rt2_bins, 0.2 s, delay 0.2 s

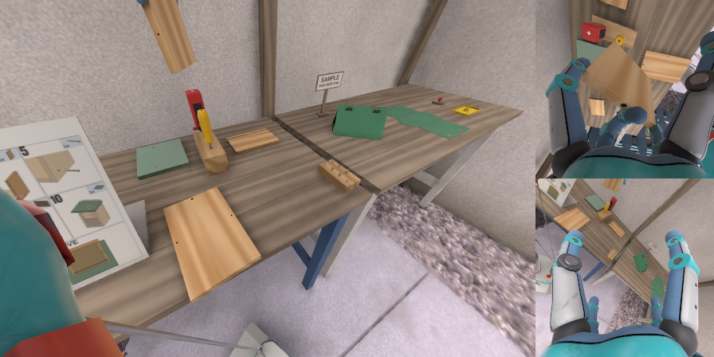R 398 -325 1436, 27 85 -46, 94 -34 -6, 126, tips 0 -73 123, 72 0 123, 0 72 123, -72 0 123. L 405 470 1271, -5 8 -100, 56 -82 -10, 67, tips 0 98 105, 63 0 123, 0 17 79, -64 0 124. Base. Head 35 42. Camera 143 48 1244, 61 43 -67, 57 -82 0

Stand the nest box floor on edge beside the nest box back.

0 128 128 128 128 128 128 0 128 128 128 128 128 128 128 128 128 128 128 128 128 128 128 128 128 128 118 128 128 128 128 128 128 128 128 128 128 128 128 128 125 147 128 128
